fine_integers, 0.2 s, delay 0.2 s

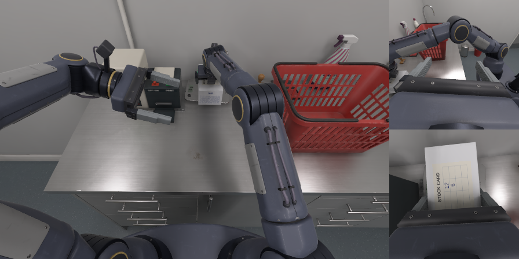R 767 -65 1000, 52 0 -85, 0 -100 0, 103. L 385 61 1235, -9 -96 -27, -99 11 -8, 110. Camera 50 1 1542, 62 0 -78, 1 -100 0
76747,-6453,100034,-30226,60,-8550,10313,38458,6073,123453,12787,-15199,10657,11000

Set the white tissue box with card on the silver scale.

77560,-6328,98994,-30179,45,-8687,10071,38413,6073,123467,12777,-15212,10659,11000
